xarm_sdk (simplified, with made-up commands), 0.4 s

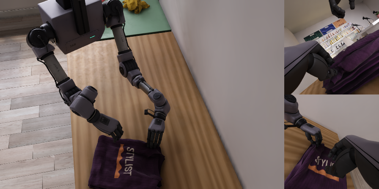R 617 -160 204, 10 8 -99, 76 64 12, 24, tips 15 27 124, 22 66 125, 5 66 125, -12 66 122, -32 67 109. L 698 -9 66, 45 -57 -69, -43 54 -73, 4, tips 14 -33 125, 21 -53 126, 5 -52 127, -11 -49 123, -28 -49 109. Base. Camera 1327 -516 1370, -53 39 -75, 60 80 0
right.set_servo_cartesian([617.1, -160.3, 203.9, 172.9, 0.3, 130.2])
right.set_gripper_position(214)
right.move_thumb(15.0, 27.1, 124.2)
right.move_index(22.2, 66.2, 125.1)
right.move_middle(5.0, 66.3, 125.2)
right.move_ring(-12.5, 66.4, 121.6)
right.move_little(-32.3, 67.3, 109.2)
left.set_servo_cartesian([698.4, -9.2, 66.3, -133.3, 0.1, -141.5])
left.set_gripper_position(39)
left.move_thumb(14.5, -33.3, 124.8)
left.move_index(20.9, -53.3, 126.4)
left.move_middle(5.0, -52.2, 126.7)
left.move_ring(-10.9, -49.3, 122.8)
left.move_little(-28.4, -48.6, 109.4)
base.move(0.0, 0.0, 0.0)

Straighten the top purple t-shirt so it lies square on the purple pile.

right.set_servo_cartesian([617.0, -160.7, 203.8, 172.9, 0.3, 130.2])
right.move_thumb(15.0, 27.2, 124.1)
right.move_index(22.2, 66.8, 125.0)
right.move_middle(5.0, 66.7, 125.2)
right.move_ring(-12.3, 66.1, 121.8)
right.move_little(-32.0, 67.4, 109.2)
left.set_servo_cartesian([690.5, -1.5, 67.1, -134.6, -0.1, -141.5])
left.set_gripper_position(0)
left.move_thumb(17.3, -57.8, 115.3)
left.move_index(19.8, -37.8, 120.0)
left.move_middle(5.0, -42.9, 121.7)
left.move_ring(-10.4, -46.5, 121.5)
left.move_little(-28.4, -48.5, 109.4)
base.move(-0.1, -0.1, 0.0)
